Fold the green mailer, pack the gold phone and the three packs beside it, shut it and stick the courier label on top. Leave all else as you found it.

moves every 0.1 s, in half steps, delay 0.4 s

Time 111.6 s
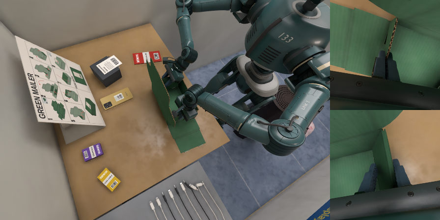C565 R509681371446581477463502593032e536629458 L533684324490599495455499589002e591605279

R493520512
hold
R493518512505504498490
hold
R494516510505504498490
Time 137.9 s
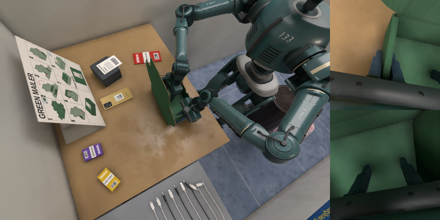C565 R518690359483598493462500592060e534629437 L529688322449584481464499593014e598619274

L521434507508500482500
L521446507507500479500
L515462506507500479500e499464497
L507480504507500483500
L500494500
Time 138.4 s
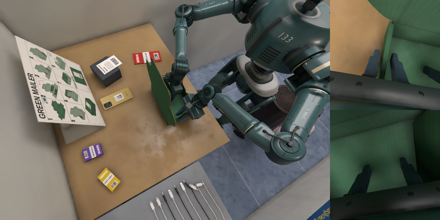C565 R518690359484598493462500592060e534629437 L532677322454587482464500593023e599611272

hold
hold
hold
hold
hold
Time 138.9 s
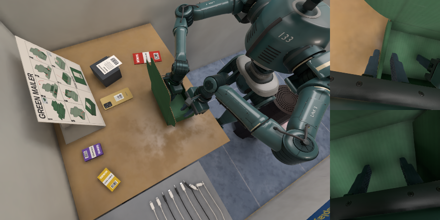C565 R518690359484598493462500592060e534628437 L535669324466593487463500593023e599606272

L497506496
hold
L498504499
hold
R501522503501500498460 L498502499501500498476
R501502503501500498460 L498498499504500489500
R504476505502500497460 L497494501507500479500
R504440505501500498460 L500492504510498474500
R504414509501500498462 L503492504511498476500
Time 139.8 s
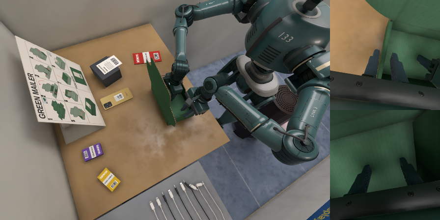C565 R518690359484598493462500592060e534628437 L535669323466593487463500593023e599606272

R498412520502500497500 L501494503508500486500
R491422532504500493500
R481446547504500493500 L502502501
R475472553501500494500
R475488548501500494500
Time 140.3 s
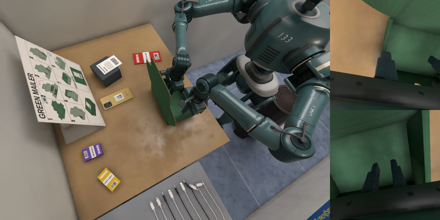C565 R519676361486599494462500592015e532621439 L535667324483598494462500593000e596605274

R480496537503500495500 L500506500501500498500
R489518519 L500522500504500489500
R496540507502500497500 L500540500509500480500
R500546500 L498544499506500485500
R501538498 L498538499
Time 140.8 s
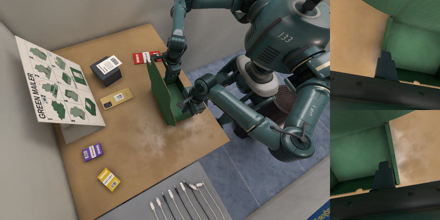C565 R514666372492600496462500592000e532616449 L535667324484599494463500593000e596605274

R500532500 L501534498
R500538500 L501540498
R500540500 L501542498
hold
hold
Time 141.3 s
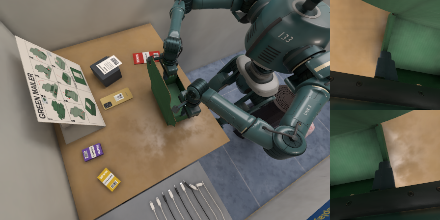C565 R513672374493600496461500592000e532619449 L535673324493600498463499593000e594609276

hold
R499520502 L503512495500500496522
R499502502 L505486487500496496500
R501482503 L513472468501474498500
R499462502 L521462450501450503500
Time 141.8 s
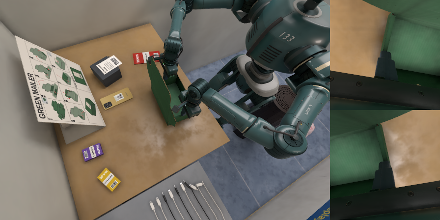C565 R513672374492600497461500592000e532619449 L535673324492600498463499593000e594609276

R499458502 L527476439502434501500
R499468502 L527492435503426499500
R500484500 L527500435501426498500
L527500435501426498500
L526500437503426499500e541494475
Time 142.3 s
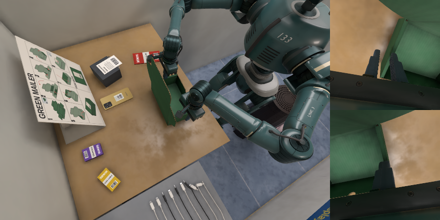C565 R513667374494600497462500592000e532616450 L539668316495600497441499581022e601606270

L524504436503426499500
L521506434500426500500
L516508434500426500500
L512512433502426501500
L510514432502426501500
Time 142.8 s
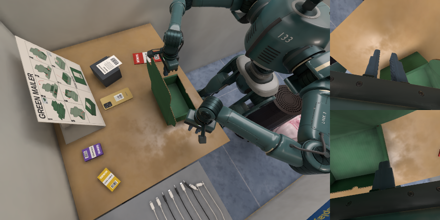C565 R513664375494600497462500592000e532615450 L546668299498600497403499525022e612606264

L510516432502426501500
L510516432502426501500
L510516432501426503500
L509514431501426503500e522502494
R500500500 L509514431501426503500e516500495
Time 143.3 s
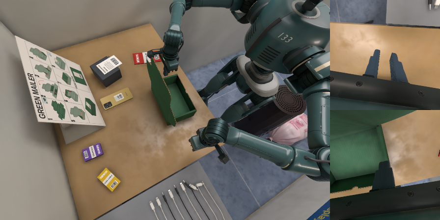C565 R513664375494600497461500592000e531615450 L549670281501600497410499457022e621608260

L509514434501428503500e514502496
L510516432502426501500e508504498
L509518434502428501500
L507530442499438502500
L507544454499450502500
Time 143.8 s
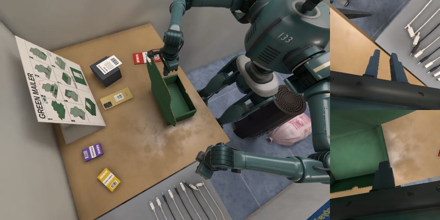C565 R513664375494600497461500592000e531615450 L551674263500600499458499409022e626609259

L503548474499470502500
L500542491
L498524499
hold
hold
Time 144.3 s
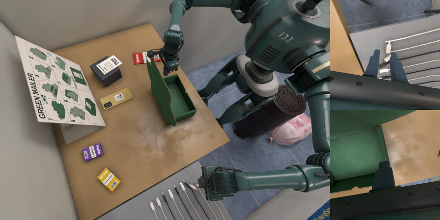C565 R513664375494600497461500592000e532615450 L554682248500600500513500401022e626612259

hold
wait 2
L503496502
R500498500
hold
hold
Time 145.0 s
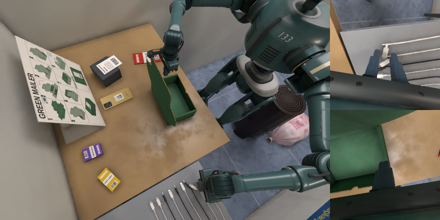C565 R513664375494600497461500592000e532615450 L554686247499600499515499401022e626613259

L498502499
L497514498501496498500
L496526495504494497500
L497530496503496499500
L498524499500498500500
L500512500
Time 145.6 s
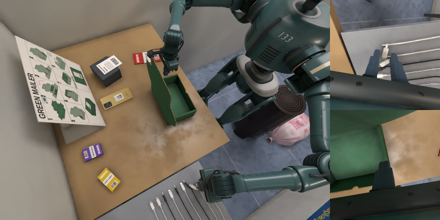C565 R513663375494600497461500592000e531615450 L554686247499600499515499401022e625613259

L500504500500500500487
hold
hold
hold
hold
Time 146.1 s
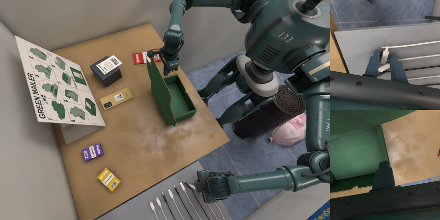C565 R513663375494600497461500592000e532615450 L553692247500600500518500402022e624615260

L500500500500500500497
L500500500500502500500
L501494503500514500500
L502488505500528500500
L501488507500542500500
L501494510500552500500
L501500510500554500500
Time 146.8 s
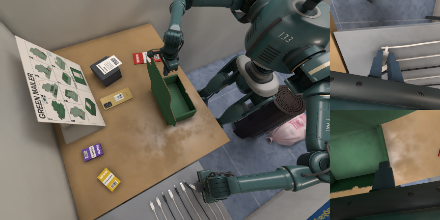C565 R513663374494600497461500592000e532615450 L553692247500600501516501401011e624615260

L501500510500554500500
L501500510500554500500
L503500511500554500500
L503502511500554500500
L501500510500556500500
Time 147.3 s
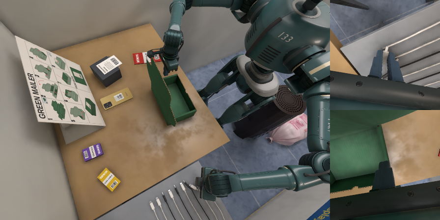C565 R513663375494600497461500592000e532615450 L554690249500600500474501403011e625615259

L501500510500556500500e501494498
L501502510500552500500e498492499
R500500500 L501506507500542500500
L502512505500532500500
L503510504500516500500
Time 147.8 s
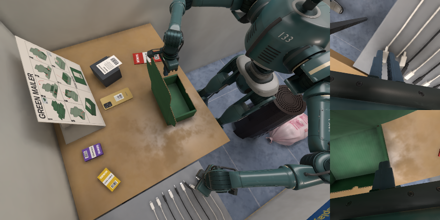C565 R513663374494600497461500592000e532615450 L554690252500600500434500425011e626615259

L501504503500506500507
hold
hold
hold
L498496499500498500500
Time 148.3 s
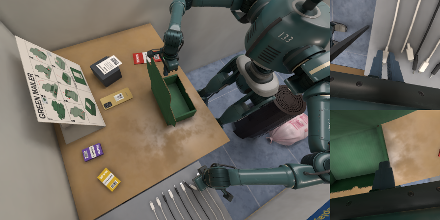C565 R513663374494600497461500592000e532615450 L555692254500600500412500452011e626614259

L497482496500494500500
L495468493500488500500
L489474482500476500500
L482488474500462500500
L477496471500454500500
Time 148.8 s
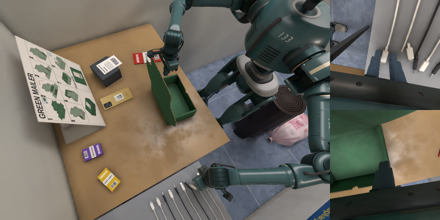C565 R513663374494600497461500592000e532615450 L554690253500600500413500451018e626614259

L477498471500454500500
L480498470500456500500
L482500474500462500500
L490500485500478500500
hold
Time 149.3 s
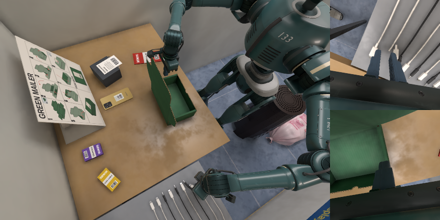C565 R513663374494600497462500592000e532615450 L550687248500600500431500428018e622613260

hold
hold
L500512500
L500522500
L500526500
L500522500
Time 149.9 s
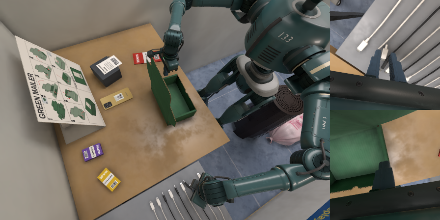C565 R513663375494600497461500592000e532615450 L547686243500600501448501414018e618614262

L500514500
L500506500500500500491
hold
hold
hold
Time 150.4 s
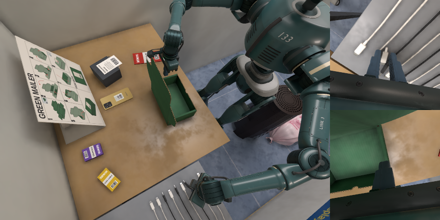C565 R513663374494600497462500592000e532615450 L547691243500600500448501414018e617616262

hold
L500500500500500500497
L500498500
L501492503500510500500
L502486508500522500500
L501490514500536500500
L501496519500546500500
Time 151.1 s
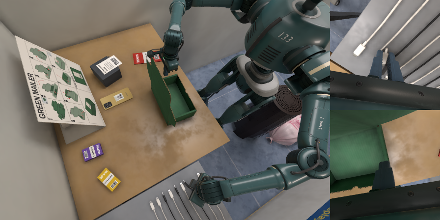C565 R513663375494600497461500592000e532615450 L547692243500600500448501414011e616616263

L503500520500550500500
L504502518500546500500
L502508513500536500500
L501512510500524500500
L502510505500512500500
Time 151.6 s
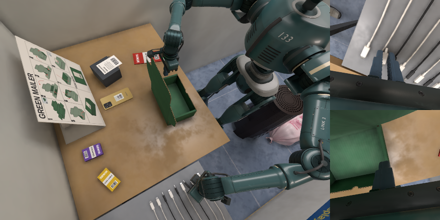C565 R513663375494600497461500592000e532615450 L548690247500600500423501437011e618615262

L501504503500504500507
L500500500
hold
hold
L500496500
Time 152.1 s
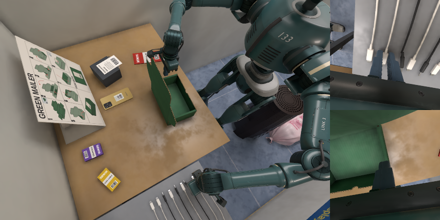C565 R513663374494600497461500592000e532615450 L548692250500600500412500453012e619616262

L500478500
L500458500
L500438500
L500426500
L500424500e507468495
L501428498e505466496
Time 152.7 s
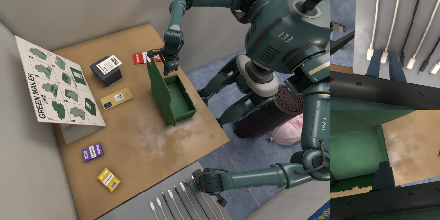C565 R513663374494600497461500592000e532615450 L548689250500600500412500453018e620614261

L500438500
L500450500
L500472500
L502492501
L500500500
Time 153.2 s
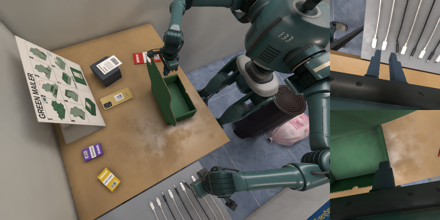C565 R513664375494600497462500592000e531616450 L548670249500600500412500453018e622607260

hold
R503500502
R522496510
R537492523500500500540
R526490549501502498540
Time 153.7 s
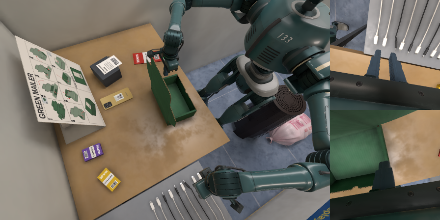C565 R513663374494600497461500592000e531615450 L548665249500600500412500453018e622605260

R501492572502506497540
R471496580502510497540
R449498579500510496540
R437500580500510496540
R436502579502508497540
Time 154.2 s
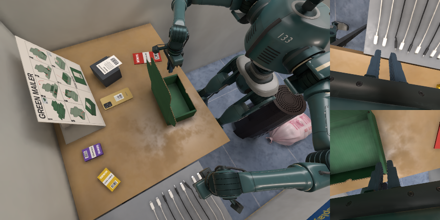C565 R517662384494600498463500593019e533615459 L548665249500600500412500453018e622605260

R436502579502508497540
R436500577501510498540
R438500578501510498540
R440504574501510498534
R447512567501508498500
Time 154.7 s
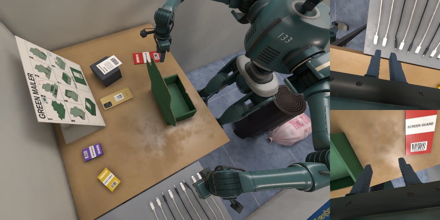C565 R502662405498600499471501596064e537614473 L548665249500600500412500453018e622605260

R456520554503506499500
R473528533503504499500
R488532514
R498522503
hold
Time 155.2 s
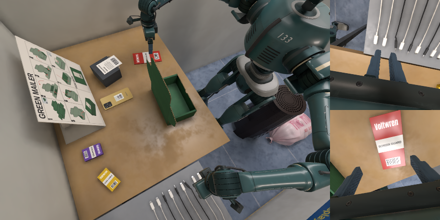C565 R488664424500600500479500598107e540614478 L548665250500600500412500453018e622605260

hold
hold
hold
R498522499
R498546499
R499564497
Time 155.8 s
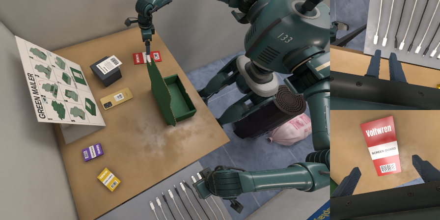C565 R486668426500600500480500598107e540615478 L548665249500600500412500453018e622605260

R499570497
R501566498499502502500
R501556498
R500542500
R500530500500500500460
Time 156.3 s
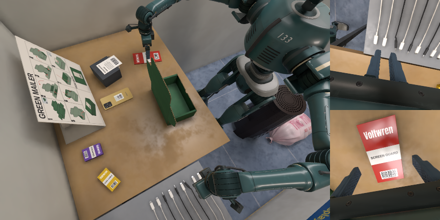C565 R486681425500600500480500598107e540620477 L548665249500600500412500453018e622605260

R500514500500500500460
R500502500500500500460
R500498500500500500460
R500498500500500500460
R500500500500500500490
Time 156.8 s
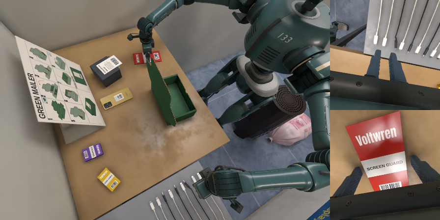C565 R486691425500600500481500598092e541624476 L548665249500600500412500453018e622605260

R500500500500500500490
R500500500500500500490
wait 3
R500472500
R500442500
R500414500
R501402498
R508398490500506500500
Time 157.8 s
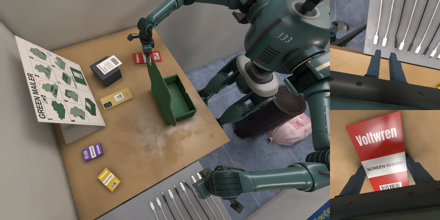C565 R486690425500600500481500598083e541624476 L548665249500600500412500453018e622605260

R522408478500514500500
R545440456501528498500
R569474438501540498500
R580494430500546500500
R583500429500548500500
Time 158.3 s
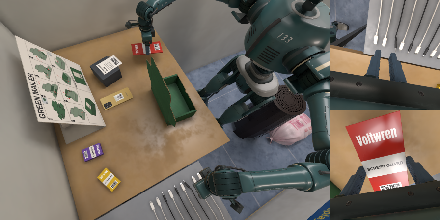C565 R487666424499600500484500599083e540614478 L548665249500600500412500453018e622605260

R583500429498548499500
R583500429499548497500e486502467
R579500428501548498500
R575500423500548500500
R564502414500550500500
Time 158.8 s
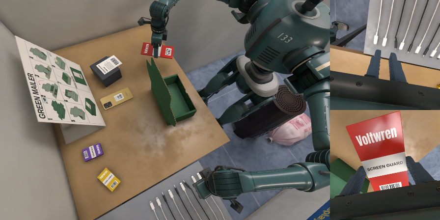C565 R506661407499600500522500598083e538615474 L548665250500600500412500453018e622605260

R550502406500550500500
R537500401500550500500
R528500397500548500500
R522502395500546500500
R514504398499544502500
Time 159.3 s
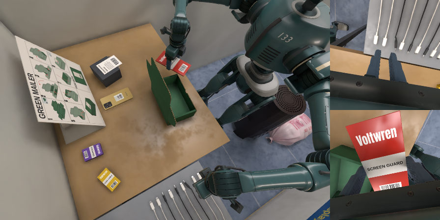C565 R525661386500600500562500578083e533617457 L548665250500600500412500453018e622605260

R494510412497536501500
R475518431497524501500
R463522456499514502500
R464520475
R476512489
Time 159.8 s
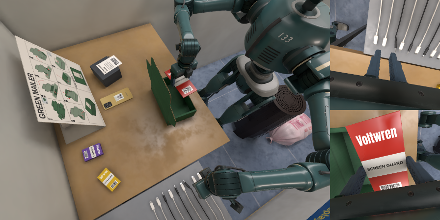C565 R531662358500600501589499546083e532617431 L548665249500600500412500453018e622605260

hold
hold
hold
R500522500
R501546498
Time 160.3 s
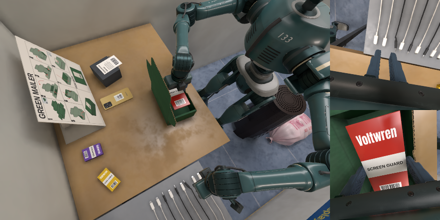C565 R524666350500600501593500538083e534618424 L548665249500600500412500453018e622605260

R501566498
R501574498
R500570500
R500560500
R500546500
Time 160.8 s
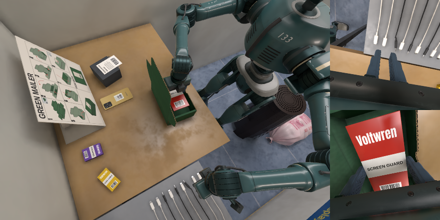C565 R524672349500600501593500538083e534622424 L548665249500600500412500453018e622605260

R502534501498500499510
R500518500498500499509
R499506502500500500500
R500500500
hold
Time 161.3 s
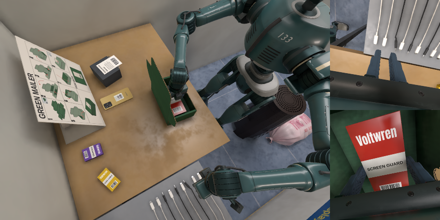C565 R524688349500600500592500538083e536629423 L548665249500600500412500453018e622605260

hold
hold
R500472500
R500442500
R498416499
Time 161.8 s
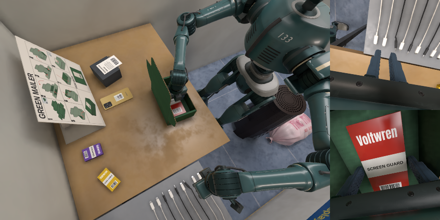C565 R524690349500600500592500538092e536629423 L548665249500600500412500453018e622605260

R503406502
R525406512
R542420528
R524434555
R496446578
